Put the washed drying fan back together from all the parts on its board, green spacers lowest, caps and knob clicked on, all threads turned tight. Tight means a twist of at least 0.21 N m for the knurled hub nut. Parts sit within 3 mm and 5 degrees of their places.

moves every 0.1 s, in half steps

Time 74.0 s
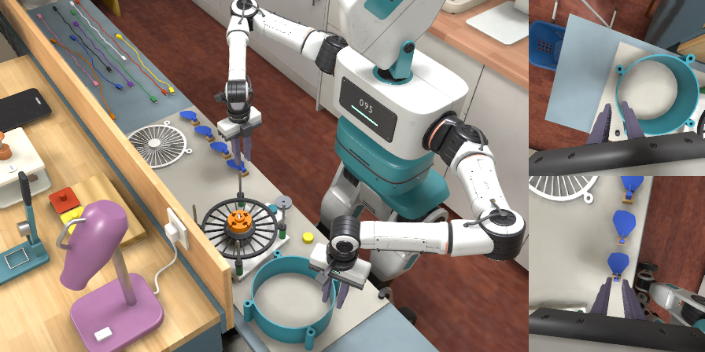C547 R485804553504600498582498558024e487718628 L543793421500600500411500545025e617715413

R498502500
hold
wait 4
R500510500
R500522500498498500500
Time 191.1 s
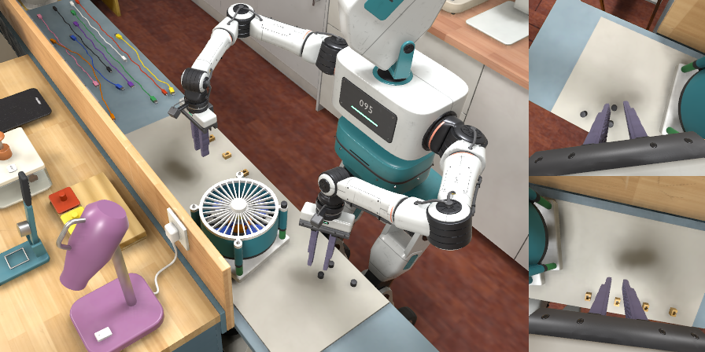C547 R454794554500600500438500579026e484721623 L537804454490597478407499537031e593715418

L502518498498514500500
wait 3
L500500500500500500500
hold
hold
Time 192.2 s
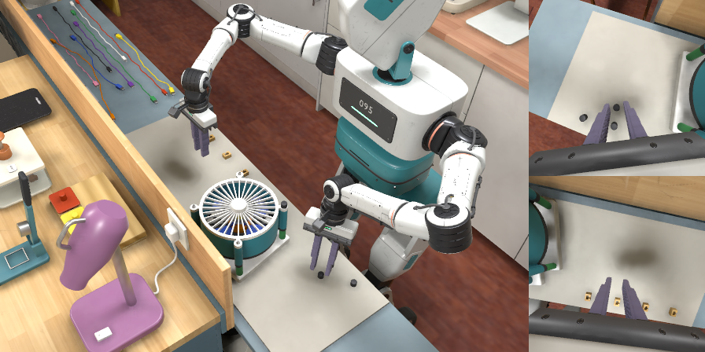C547 R454794554500600500438500578026e484721623 L539811455489597478410500543031e593717418

L504528503
L502522500
L500514500
hold
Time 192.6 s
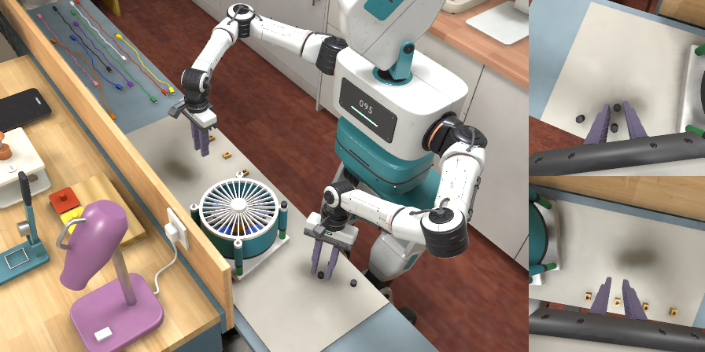C547 R454794554500600500438500578026e484721623 L540816455489597478410500543031e592720418

hold
L500498500500500500469
hold
hold
hold
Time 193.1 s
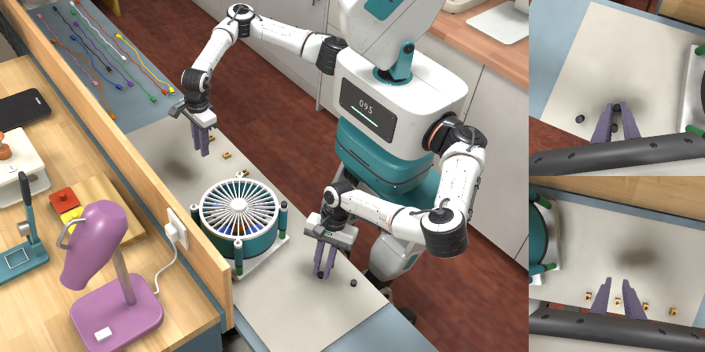C547 R454794554500600500438500579026e484721623 L540816455489597478410500543015e592720418

hold
hold
L500498500
L500482500
L496462499
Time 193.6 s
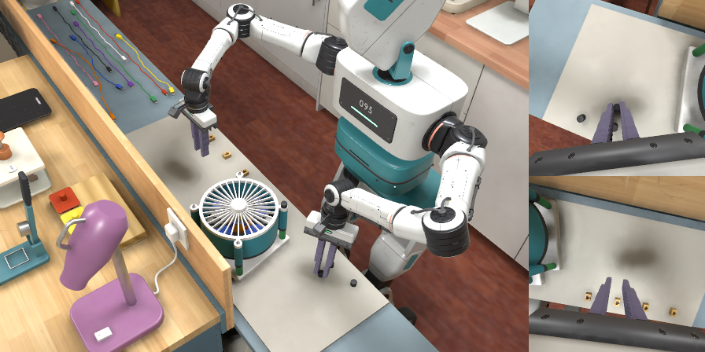C547 R454794554500600500438500578026e484721623 L540813455489597478410500543015e592719418

L486436499
L476416499
L457410500
L443414501500498500500e477452522
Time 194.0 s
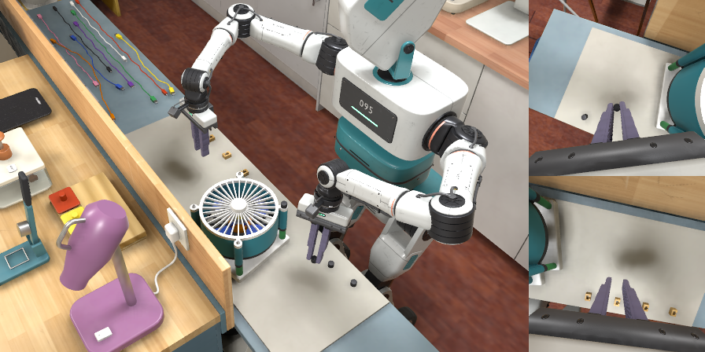C547 R454794554500600500438500579026e484721623 L532795455489597478410500543015e593711419

L431424501
L421432499
L413440497
L407446498
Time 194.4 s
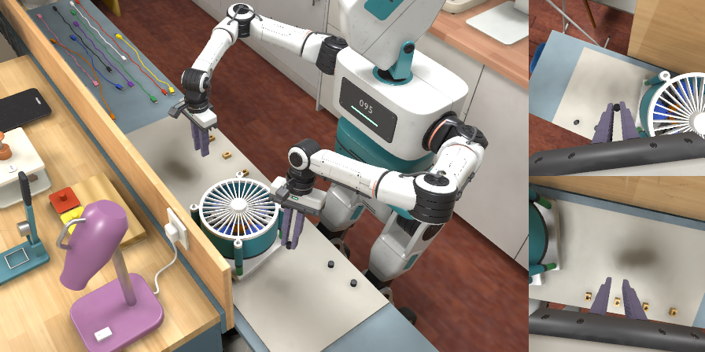C547 R454794554500600500438500579026e484721623 L514780455490597478410500543015e584704426

L404454500
L404460500498498502500
L404466500
L409472498
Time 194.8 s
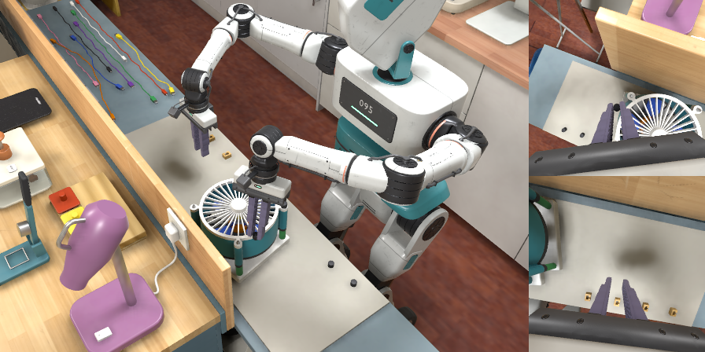C547 R454794554500600500438500579026e484721623 L493771455491597478409501542015e570703437

L429482496500500502500
L454490497
L476496497
hold
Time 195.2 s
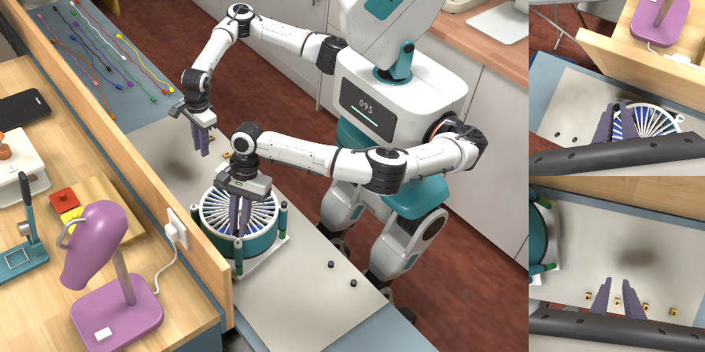C547 R454794554500600500438500578026e484721623 L485769455490597478409500542015e562704445

hold
hold
hold
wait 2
L500510498
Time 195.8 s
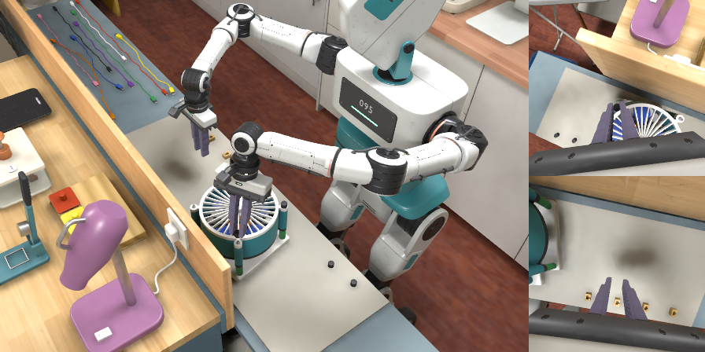C547 R454794554500600500438500579026e484721623 L485769455490597478409500542015e563704445

L498520498
L498524500
L500522500
L502520500
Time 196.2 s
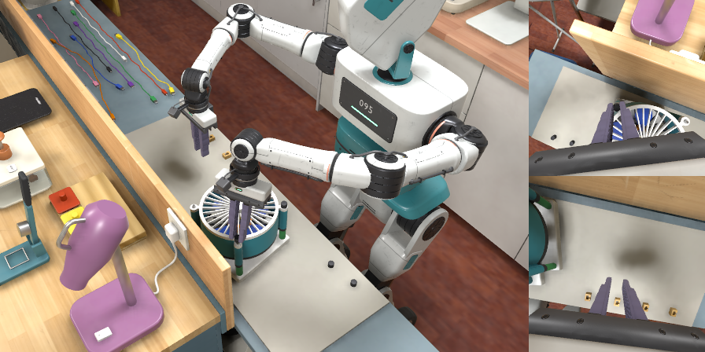C547 R454794554500600500438500579026e484721623 L484774455490597478409500542015e562707445

L500520500
L500526500
L500530500
L500536498
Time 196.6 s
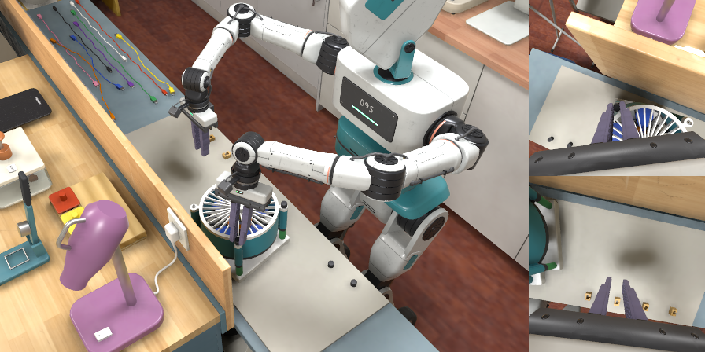C547 R454794554500600500438500579026e484721623 L484777455489597477409499542015e562708444

L500546498
L500550498
L500552498
L500554498
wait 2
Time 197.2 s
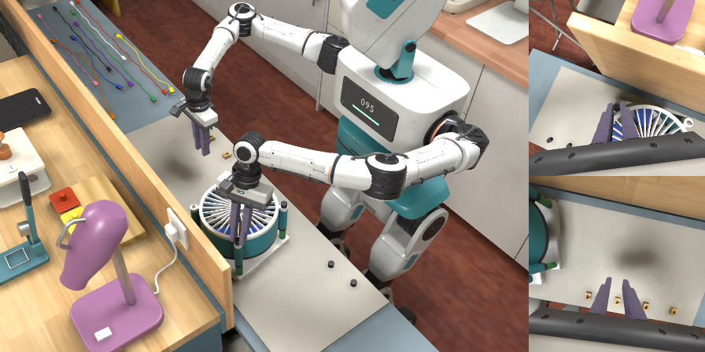C547 R454794554499600500438500578026e484721623 L484777455488596476409499541015e562708444

L500538498
L500522498
L500508498
L500498498
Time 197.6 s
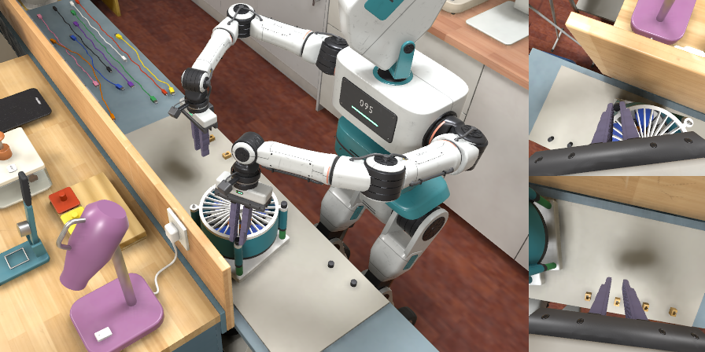C547 R454794554500600500438500579026e484721623 L484777455489597477409500542015e562708444

L500494498
hold
hold
L500494498500500500512
hold
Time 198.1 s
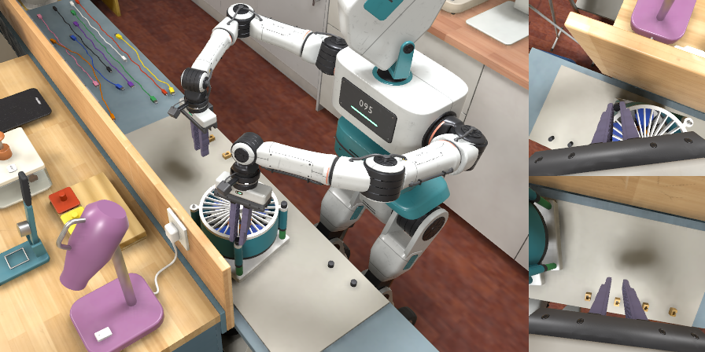C547 R453794554500600500438500579026e484721623 L484777455489597478409500542015e562708444

hold
hold
L500494502
L500480502
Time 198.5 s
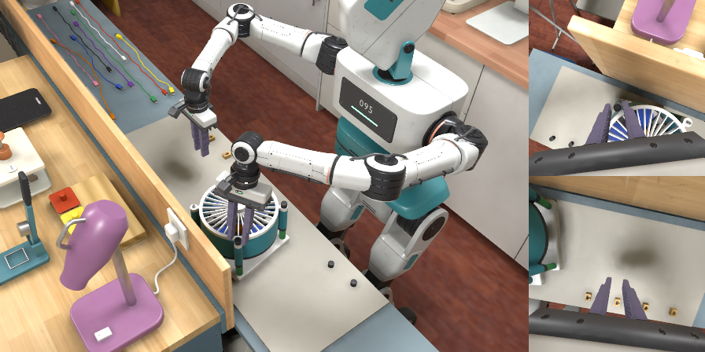C547 R454794554500600500438500578026e484721623 L484775454489597478409500542027e562707444

L512474500500498500504
L533482498
L556496497500496500500e538480465
L576516495500494500500e550484453
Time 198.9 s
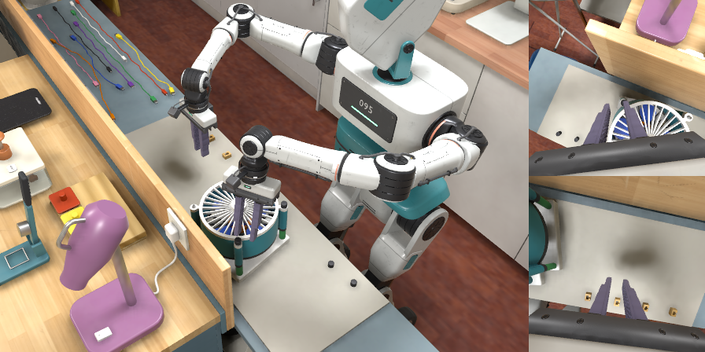C547 R454794554500600500438500578026e484721623 L491771454490597477408500540031e567704440

L589530493500494498500
L591538491500494498500
L591542493500494498500
L591544493500494498500
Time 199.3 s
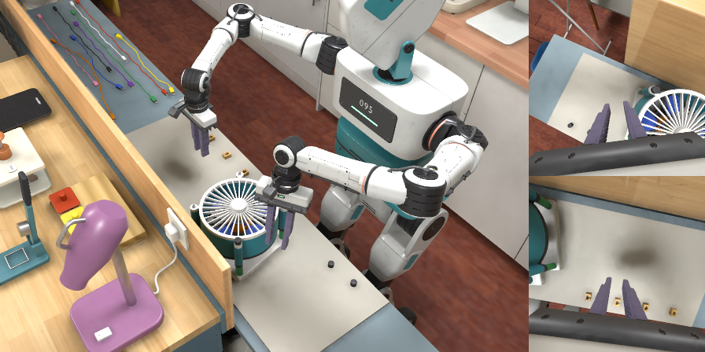C547 R454794554500600500438500578026e484721623 L511779453490597477407500536031e580704428

L591546493500492498500
L589546493500492498500
L587548495502494498500
L587548495502494498500e554514474
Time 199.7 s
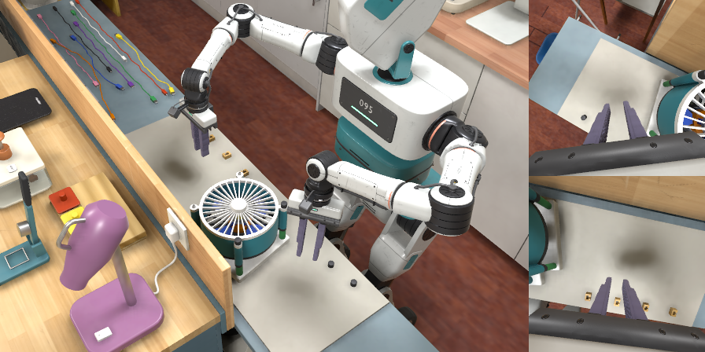C547 R454794554500600500438500578026e484721623 L531789451492597477405499531031e593707420

L589550493500494498500
L587548493500494500500
L585548494500492498500
L581546493500494498500
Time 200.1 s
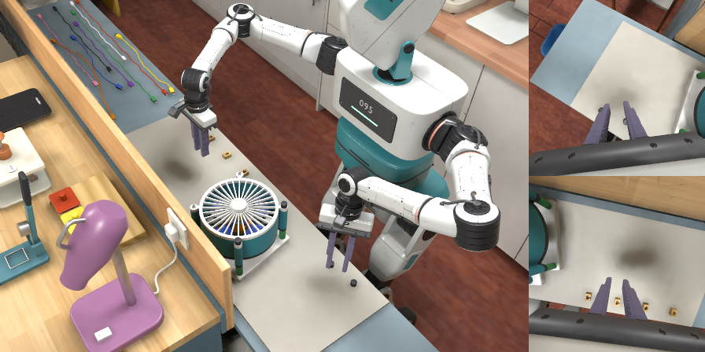C547 R454794554500600500438500578026e484721623 L551800450493597477403499526031e606712415

L566538495498496498500
L545528497500496500500
L525516499
L510506500
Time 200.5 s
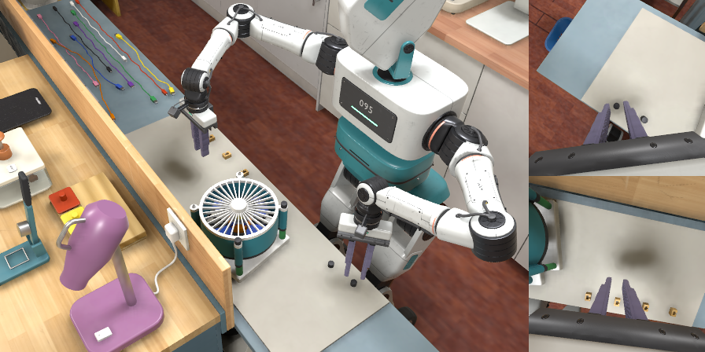C547 R454794554500600500438500579026e484721623 L561806449493597476403499524031e614716413

hold
hold
hold
hold
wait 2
